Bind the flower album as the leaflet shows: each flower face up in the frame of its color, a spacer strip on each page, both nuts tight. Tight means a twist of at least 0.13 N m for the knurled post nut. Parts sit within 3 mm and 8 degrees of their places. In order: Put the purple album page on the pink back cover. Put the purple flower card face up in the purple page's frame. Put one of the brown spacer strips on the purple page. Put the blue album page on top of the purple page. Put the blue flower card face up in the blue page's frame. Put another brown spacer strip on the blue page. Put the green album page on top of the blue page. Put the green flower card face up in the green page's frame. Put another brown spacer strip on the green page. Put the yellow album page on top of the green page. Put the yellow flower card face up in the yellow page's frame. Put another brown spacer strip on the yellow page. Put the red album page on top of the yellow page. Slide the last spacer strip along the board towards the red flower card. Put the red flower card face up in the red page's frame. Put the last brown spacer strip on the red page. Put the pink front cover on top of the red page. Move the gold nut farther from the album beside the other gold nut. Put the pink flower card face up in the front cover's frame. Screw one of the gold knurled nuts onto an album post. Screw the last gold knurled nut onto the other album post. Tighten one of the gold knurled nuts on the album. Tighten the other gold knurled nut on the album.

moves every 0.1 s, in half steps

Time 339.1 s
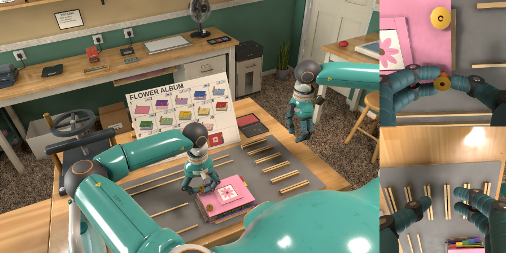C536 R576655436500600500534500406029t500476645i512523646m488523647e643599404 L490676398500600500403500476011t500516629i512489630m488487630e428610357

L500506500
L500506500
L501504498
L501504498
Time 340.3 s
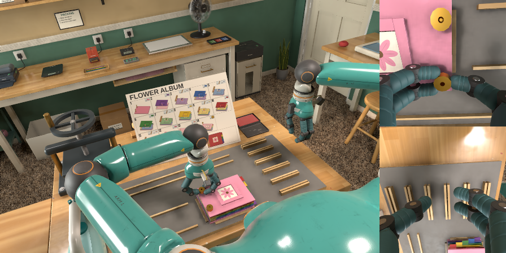C536 R576655436500600500534500406029t500476645i512523646m488523647e643599404 L490677398500600500403500476011t500517630i512489630m488488630e428610357

Lt500498499
L496500502
hold
L497502498
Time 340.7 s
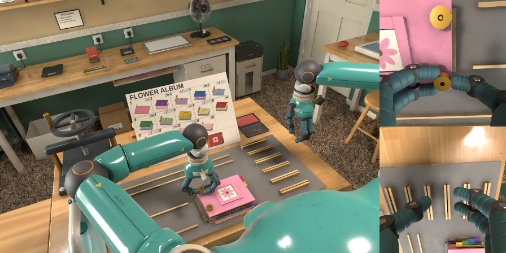C536 R576655436500600500534500406029t500476645i512523646m488523647e643599404 L490677398500600500403500476011t500517630i512489631m488488630e428610357

hold
L500500496
L502498497
L504498498
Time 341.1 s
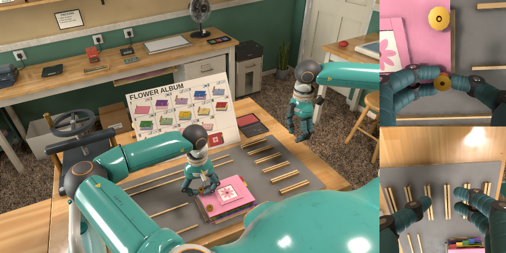C536 R576655436500600500534500406029t500476645i512523646m488523647e643599404 L490677398500600500403500476011t500517630i512489631m488488630e428610356

L504500500
hold
L501500503
hold
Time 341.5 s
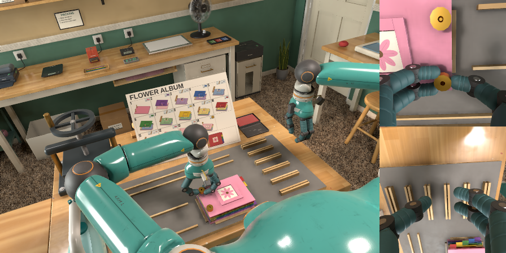C536 R576655436500600500534500406029t500476645i512523646m488523647e643599404 L490677398500600500403500476012t500517630i512489631m488488630e428610357

L500502500
hold
hold
hold
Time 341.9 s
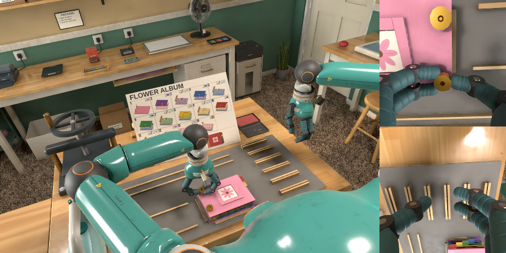C536 R576655436500600500534500406029t500476645i512523646m488523647e643599404 L490677398500600500403500476011t500517630i512489631m488488630e428611357

L500498500
L499496502
L500492504
L499488506
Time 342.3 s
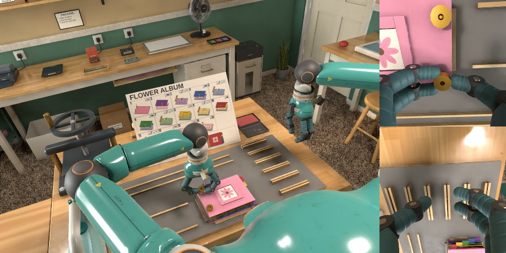C536 R576655436500600500534500406029t500476645i512523646m488523647e643599404 L490676398500600500403500476011t500517630i512489631m488488630e428610357

L500488512
L498492515
L498496515
L498498511
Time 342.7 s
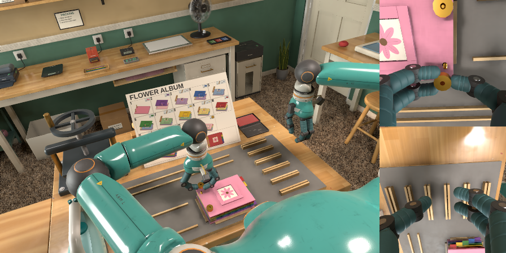C536 R576655436500600500534500406029t500476645i512523646m488523647e643599404 L489674401500600500403500476011t500517630i512489631m488488630e429609358

hold
hold
L502500501
hold
L500500500
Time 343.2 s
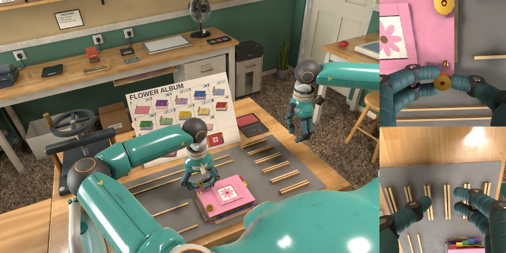C536 R576655436500600500534500406029t500476645i512523646m488523647e643599404 L490674402500600500403500476011t500517630i512489631m488488630e430609358

L499504490
L500508481
L499508483
L500506488
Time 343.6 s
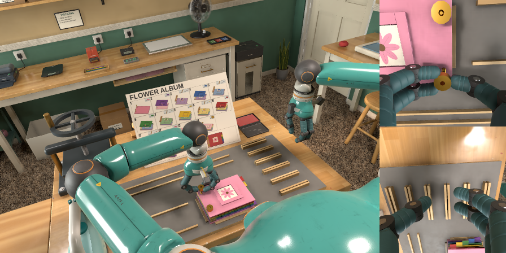C536 R576655436500600500534500406029t500476645i512523646m488523647e643599404 L490675399500600500403500476011t500517630i512489631m488488630e428610357

L501506494
L501506498
L500504500
L500504500
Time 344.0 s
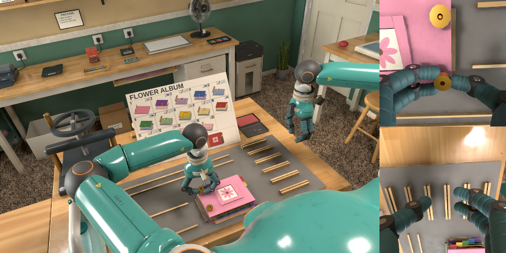C536 R576655436500600500534500406029t500476645i512523646m488523647e643599404 L490676398500600500403500476011t500517630i512489631m488488630e428610357

L500504500
L500504500
hold
L500502500
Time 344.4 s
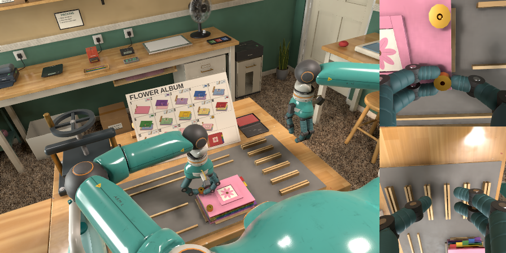C536 R576655436500600500534500406029t500476645i512523646m488523647e643599404 L490677398500600500403500476011t500517630i512489631m488488630e428611357

hold
hold
Lt500497499i500502499
L499502502
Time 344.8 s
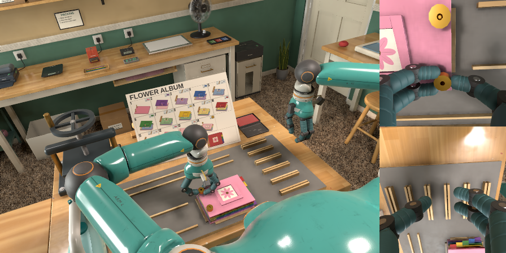C536 R576655436500600500534500406029t500476645i512523646m488523647e643599404 L490677398500600500403500476011t500517630i512489631m488488630e428611357

L499504502t500496499
L500504500m500503498
L500502500500502500500
L500500500500504500500m500504498
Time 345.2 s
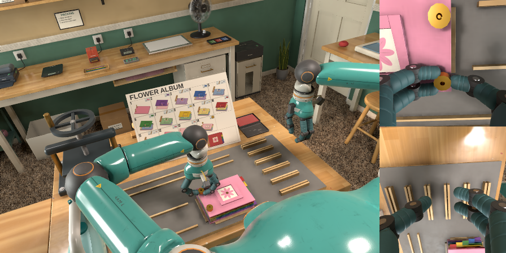C536 R576655436500600500534500406029t500476645i512523646m488523647e643599404 L489678398500600500403500476011t500516630i512489630m488488630e428611357

L500500500500508500500t500496498
L500502500500516500500
L500502500500550500500i500502499
L500500500502588501500
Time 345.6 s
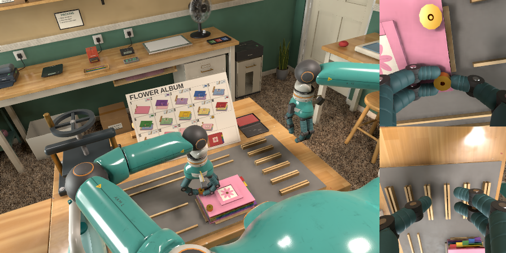C536 R576655436500600500534500406029t500476645i512523646m488523647e643599404 L489678398500600500400500495011t500516630i512489630m488488630e428612357

L500500500502608501500
L500500500500612500500e502496501
L502500501499612502500t500495497i500503499m500504498
L502500501502610501500
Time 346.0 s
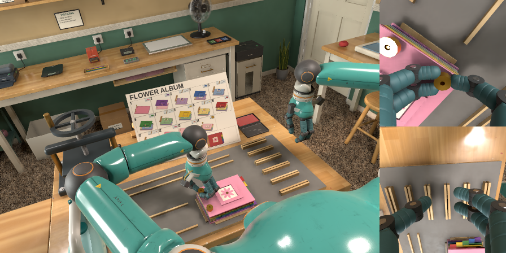C536 R576655436500600500534500406029t500476645i512523646m488523647e643599404 L489678399500600500427500569011t500516630i512489630m488488630e428611357

L501500498502610501500
L501500498500612500500
L501502498499612502500
L501502498502612501500e502496501
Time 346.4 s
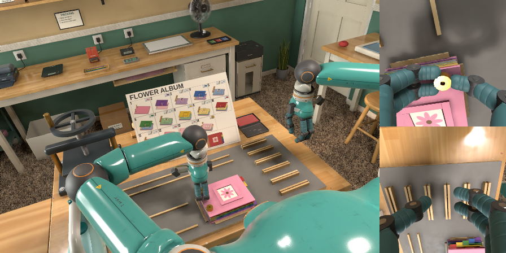C536 R576655436500600500534500406029t500476645i512523646m488523647e643599404 L489678399500600500500500600010t500516630i512489630m488488630e428612357

L501500498502612501500
L501500498500612500500
L501502498500612500500
L501500498502610501500
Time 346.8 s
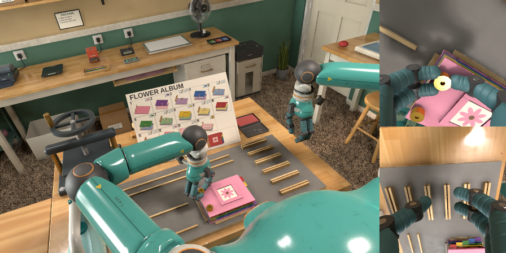C536 R576655436500600500534500406029t500476645i512523646m488523647e643599404 L489678399501600500574500567010t500516630i512489630m488489629e428612357

L501500498502610501500
L501502498499612502500
L500502500499612502500e502496501
L500500500502612501500
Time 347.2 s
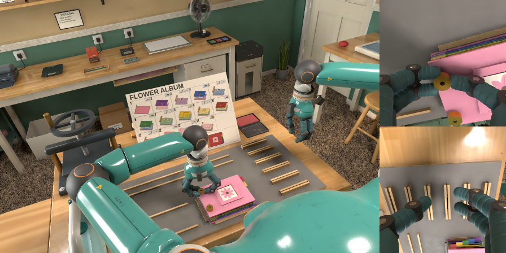C536 R576655436500600500534500406029t500476645i512523646m488523647e643599404 L490678399500600500600500491010t500516630i512489630m488488629e428612357

L500500500502610501500
L498502499500610500500
L498500499500612500500
L500500500502612501500
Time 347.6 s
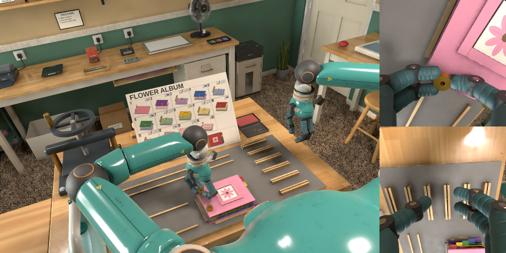C536 R576655436500600500534500406029t500476645i512523646m488523647e643599404 L490678399500600500569500428010t500516630i512489630m488489629e428613357

L500502500502612501500
L500500500499612502500e502494501
L500500500499610502500
L500502500502610501500
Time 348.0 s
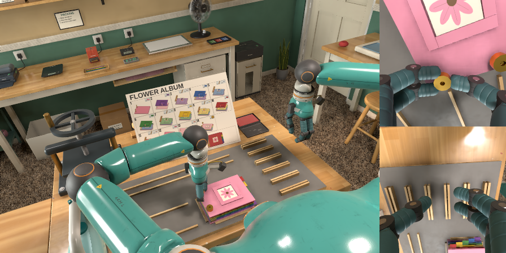C536 R576655436500600500534500406029t500476645i512523646m488523647e643599404 L490678398500600500484500401010t500516630i512489630m488488630e428612357

L500502500500612500500
L499500502500604500500
L499500502500566500500
hold
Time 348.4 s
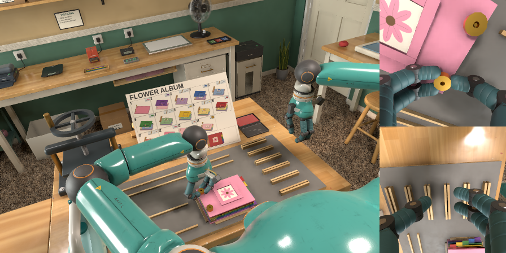C536 R576655436500600500534500406029t500476645i512523646m488523647e643599404 L490678398501600500425500434010t500516630i512489630m488488629e428613356

hold
hold
L500500500500498500500t500497499i500501500m500502500
L500500500500494500500t500501500i500501500m500501500
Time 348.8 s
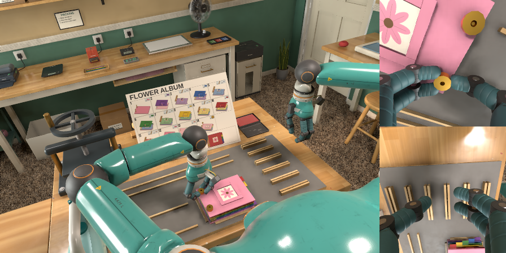C536 R576655436500600500534500406029t500476645i512523646m488523647e643599404 L490678398500600500425500434011t500516630i512489630m488488630e428613356

L500500500500492500500t500502500i500499500m500499500
L500498500500484500500t500503500i500497500m500497500
L500498500500448500500t500503500i500495500m500496500
L500498500500410500500t500503500m500496500e502492501
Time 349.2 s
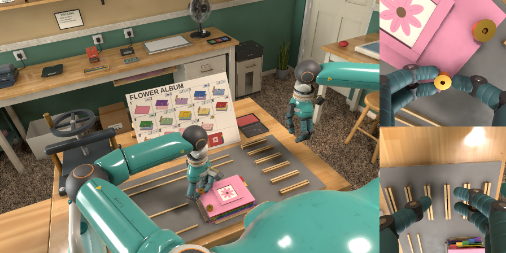C536 R576655436500600500534500406029t500476645i512523646m488523647e643599404 L490678398500600500438500421016t500519630i512487630m488486630e428613356

L500500500498392499500t500501500
L500500500498390499500i500497500m500498500
L500502500498388499500i500497500m500498500
L500500500500388500500
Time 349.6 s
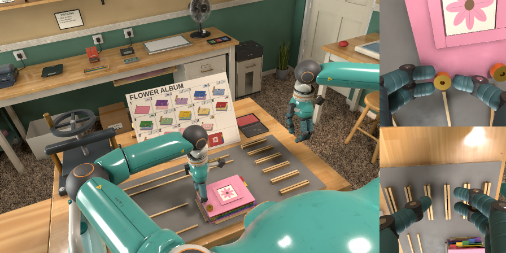C536 R576655436500600500534500406029t500476645i512523646m488523647e643599404 L490678398500600500525500403021t500521630i512483630m488482630e428612357

L500500500500388500500t500499499
L500500500500388500500e500494500
L500500500501388498500
L500500500501388498500
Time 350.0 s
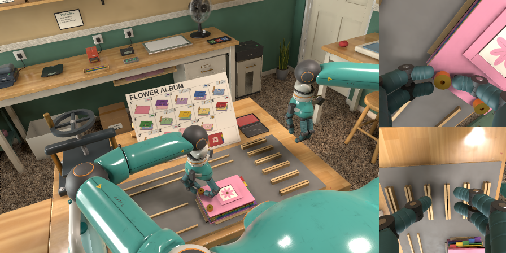C536 R576655436500600500534500406029t500476645i512523646m488523647e643599404 L490678398500600500588500453021t500520629i512482630m488482630e428612357

L500500500498388499500
L500500500498388499500
L500500500500388500500e500494500
L500500500500388500500
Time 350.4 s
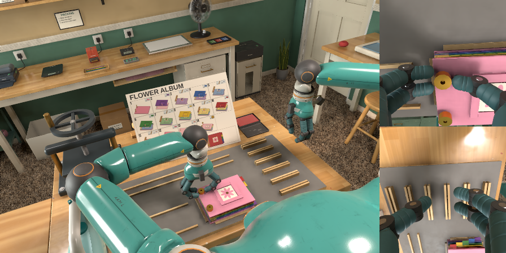C536 R576655436500600500534500406029t500476645i512523646m488523647e643599404 L489678398500600500594500533021t500520629i512482630m488482630e428612357

L500500500500388500500
L500500500498388499500
L500500500499388497500
L500500500500388500500
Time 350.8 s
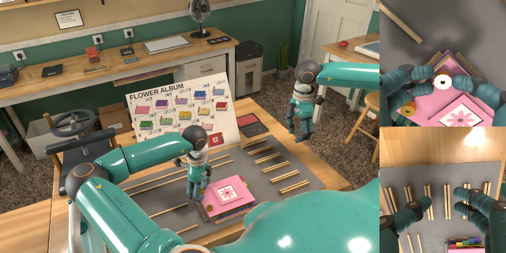C536 R576655436500600500534500406029t500476645i512523646m488523647e643599404 L490678398501600500548500588021t500520629i512482630m488482630e428612356

L500500500500388500500e502494501
L500500500500388500500
L500500500500388500500
L500500500498388499500
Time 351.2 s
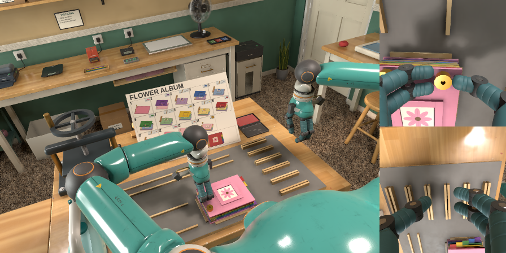C536 R576655436500600500534500406029t500476645i512523646m488523647e643599404 L489678398500600500468500595021t500520629i512482630m488482630e428611357

L500500500499388497500
L500500500501388498500e500494500
L500500500500388500500
L500500500498388499500
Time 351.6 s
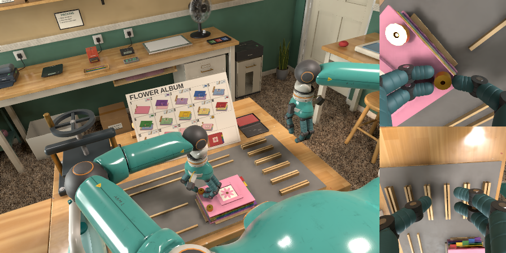C536 R576655436500600500534500406029t500476645i512523646m488523647e643599404 L489678398500600500405500531021t500520629i512482630m488482630e428611357

L500500500498388499500
L500500500500394500500
L500500500500434500500
L500500500500476500500
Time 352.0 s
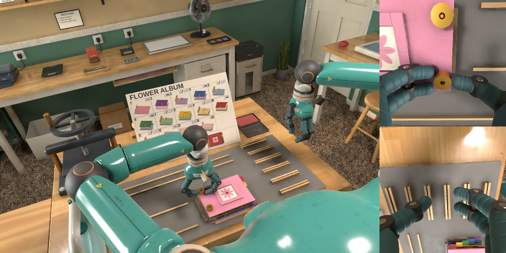C536 R576655436500600500534500406029t500476645i512523646m488523647e643599404 L490678398500600500404500472021t500520629i512482630m488482630e428611357

hold
hold
L500500500500504500500t500496500i500504500m500504500
L500500500500506500500t500495500i500505500
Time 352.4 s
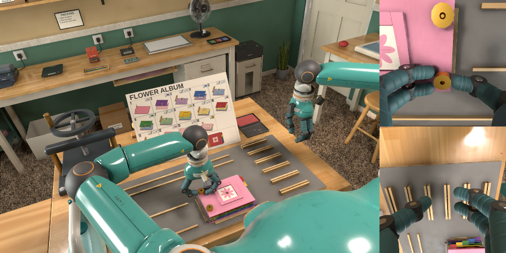C536 R576655436500600500534500406029t500476645i512523646m488523647e643599404 L489678398500600500404500471020t500519629i512482630m488482630e428611357

L500500500500508500500i500505500m500505500
L502500501500516500500t500501500i500505500m500505500
L502500501500552500500i500501500m500505500
L502500501500590500500t500499499m500500499e500496500
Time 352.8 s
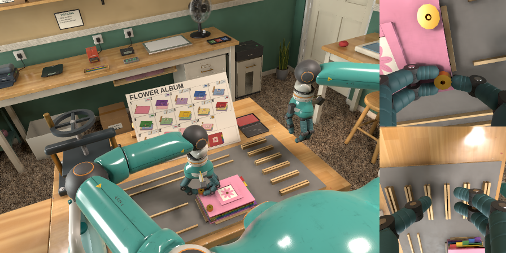C536 R576655436500600500534500406029t500476645i512523646m488523647e643599404 L490678399500600500400500499014t500518630i512487631m488488630e428611357

L500500500500608500500t500495498i500501499m500500499
L500500500502612501500t500493497i500504498m500501499
L500500500502612501500m500502499
L501500498500612500500t500493497i500505498m500504499
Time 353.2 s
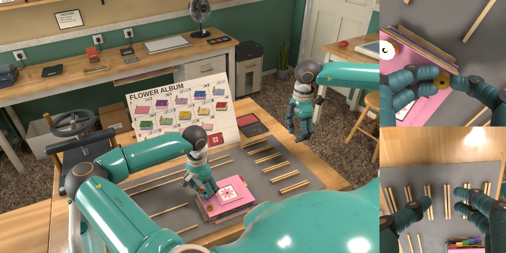C536 R576655436500600500534500406029t500476645i512523646m488523647e643599404 L489678399500600500432500573011t500516629i512488630m488488630e428611357

L501500498499612502500i500505498
L501500498501612503500e502496501
L501500498502612501500m500504498
L501500498500612500500
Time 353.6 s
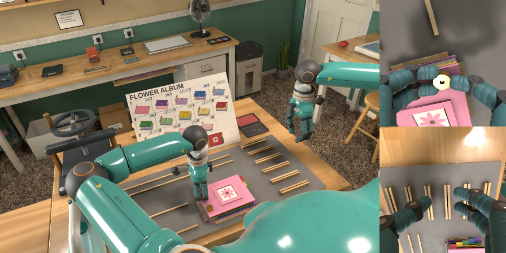C536 R576655436500600500534500406029t500476645i512523646m488523647e643599404 L490678399500600500508500600010t500516629i512488630m488488630e428611357

L500500500500614500500
L500500500502614501500
L500500500502612501500
L500500500502612501500e500494500
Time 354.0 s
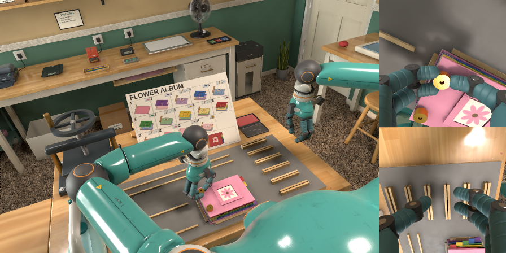C536 R576655436500600500534500406029t500476645i512523646m488523647e643599404 L490678399500600500579500561010t500515629i512488630m488488630e428612357

L498500499500612500500
L498500499500612500500
L500500500502612501500
L499500502502612501500
